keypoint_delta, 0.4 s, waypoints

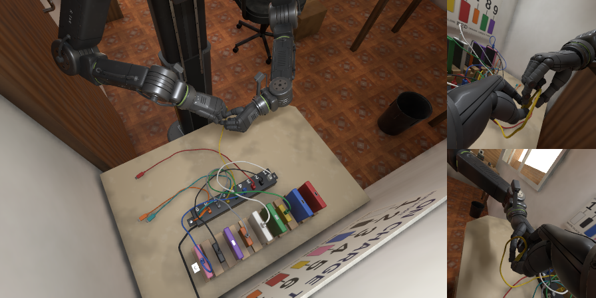R -14 603 398, 23 97 11, 96 -20 -20, 10, tips 12 24 104, 13 56 105, 6 37 62, -8 34 55, -18 33 50. L -6 623 392, -91 39 15, 20 9 98, 0, tips 12 -31 104, 13 -46 106, 6 -37 54, -8 -35 49, -18 -34 44. Base. Camera 759, 1 90 43, 100 -1 0

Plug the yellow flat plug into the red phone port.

R513500484489497516481503516t500501500i499500500m500500500r500501500l500500501 L494483509516536477516531478t501493498i501509497r500500500l500500500 B500500500
